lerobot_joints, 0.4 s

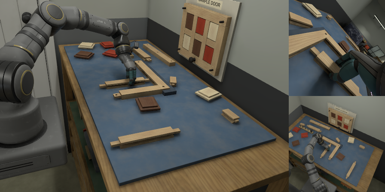R joints -64 61 -46 65 5 86 118, 475 214 27, 0 -5 -100, 1 -100 5, 17, tips 12 23 104, 17 52 105, 4 53 106. Torso joints 525. Base. Camera 150 -642 482, 36 79 -49, 92 -39 6
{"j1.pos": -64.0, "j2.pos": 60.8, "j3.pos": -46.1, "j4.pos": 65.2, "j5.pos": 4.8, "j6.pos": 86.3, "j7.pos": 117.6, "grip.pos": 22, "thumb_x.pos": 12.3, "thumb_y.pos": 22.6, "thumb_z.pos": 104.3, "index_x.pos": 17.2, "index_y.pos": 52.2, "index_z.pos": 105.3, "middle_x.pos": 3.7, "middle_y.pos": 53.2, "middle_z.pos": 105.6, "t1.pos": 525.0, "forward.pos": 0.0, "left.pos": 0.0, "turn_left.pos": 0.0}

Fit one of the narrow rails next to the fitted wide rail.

{"j1.pos": -62.9, "j2.pos": 61.4, "j3.pos": -46.0, "j4.pos": 63.6, "j5.pos": 4.9, "j6.pos": 86.7, "j7.pos": 117.1, "grip.pos": 3, "thumb_x.pos": 13.8, "thumb_y.pos": 39.4, "thumb_z.pos": 99.5, "index_x.pos": 16.9, "index_y.pos": 41.5, "index_z.pos": 102.0, "middle_x.pos": 3.9, "middle_y.pos": 47.3, "middle_z.pos": 103.4, "t1.pos": 524.9, "forward.pos": -0.1, "left.pos": 0.0, "turn_left.pos": 0.0}
